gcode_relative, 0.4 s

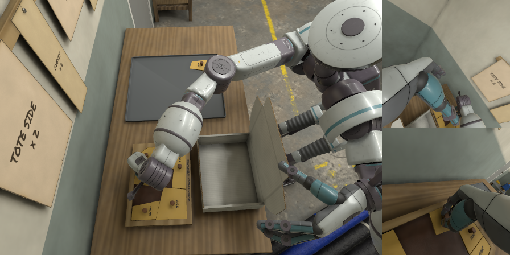R 910 169 899, -1 1 -100, 46 -89 -1, 5, tips 22 44 153, 34 71 155, 9 67 155. L 563 424 1285, 73 -60 -33, -59 -79 15, 119, tips 21 14 152, 30 -130 154, 6 -130 154. Base. Camera 768 520 1834, -8 -49 -87, -98 19 -1

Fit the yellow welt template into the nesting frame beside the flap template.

T1 G91 G1 X0.1 Y0.4 Z0.7 A0.0 B0.0 C0.0 S5.9
T1 M100 (thumb) -0.5 -5.5 1.2
T1 M100 (index) 0.3 3.2 0.7
T1 M100 (middle) 0.1 1.9 0.3
